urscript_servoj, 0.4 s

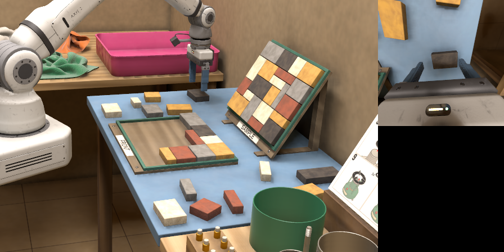R joints -1 50 73 0 57 22, 720 9 58, 0 -1 -100, 36 93 -1, 91. Torso joints 423. Camera -619 -1353 661, 64 67 -37, 73 -68 5
servoj([-0.0159, 0.8680, 1.2820, -0.0071, 0.9946, 0.3849])
rq_move(44)
set_torso([0.423])

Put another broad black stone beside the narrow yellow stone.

servoj([-0.0266, 0.9031, 1.2327, -0.0042, 1.0030, 0.3938])
